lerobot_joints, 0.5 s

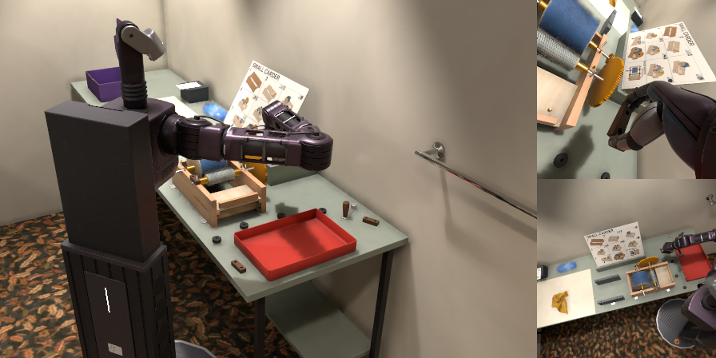R joints 77 81 -77 132 67 -60 22, 424 -247 210, 8 -14 -99, 86 51 -1, 47, tips 12 8 104, 20 67 105, 6 68 105, -8 35 48, -18 34 43. Torso joints 683. Base. Camera -1073 -824 963, 82 33 -47, 37 -93 1
{"j1.pos": 77.1, "j2.pos": 81.1, "j3.pos": -77.1, "j4.pos": 131.6, "j5.pos": 67.0, "j6.pos": -60.1, "j7.pos": 21.9, "grip.pos": 58, "thumb_x.pos": 12.2, "thumb_y.pos": 8.3, "thumb_z.pos": 104.5, "index_x.pos": 20.2, "index_y.pos": 67.3, "index_z.pos": 105.2, "middle_x.pos": 5.5, "middle_y.pos": 67.5, "middle_z.pos": 104.8, "ring_x.pos": -8.4, "ring_y.pos": 34.9, "ring_z.pos": 47.7, "little_x.pos": -18.2, "little_y.pos": 34.5, "little_z.pos": 43.5, "t1.pos": 682.7, "forward.pos": 0.0, "left.pos": 0.0, "turn_left.pos": 0.0}

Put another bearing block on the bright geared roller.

{"j1.pos": 81.3, "j2.pos": 59.9, "j3.pos": -85.7, "j4.pos": 123.8, "j5.pos": 66.1, "j6.pos": -56.4, "j7.pos": 16.5, "grip.pos": 39, "thumb_x.pos": 14.4, "thumb_y.pos": 31.1, "thumb_z.pos": 101.0, "index_x.pos": 19.0, "index_y.pos": 53.9, "index_z.pos": 103.2, "middle_x.pos": 5.2, "middle_y.pos": 56.0, "middle_z.pos": 102.0, "ring_x.pos": -8.7, "ring_y.pos": 34.5, "ring_z.pos": 48.2, "little_x.pos": -17.6, "little_y.pos": 33.8, "little_z.pos": 44.2, "t1.pos": 681.4, "forward.pos": 0.1, "left.pos": 0.0, "turn_left.pos": 0.0}
